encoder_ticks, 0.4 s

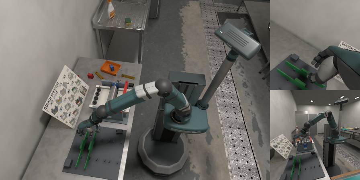R joints 70 27 91 22 26, 311 -601 239, 28 0 -96, 0 -100 0, 28, tips 15 25 124, 21 68 125, 4 68 125. Torso joints 645. Base. Camera 706 -267 1305, -59 -6 -80, -12 99 2
2842,2353,3079,2303,2340,28,15,25,124,21,68,125,4,68,125,645,0,0,2048

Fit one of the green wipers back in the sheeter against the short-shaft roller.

2842,2353,3078,2304,2340,55,15,-5,125,17,99,126,5,45,91,645,0,0,2048
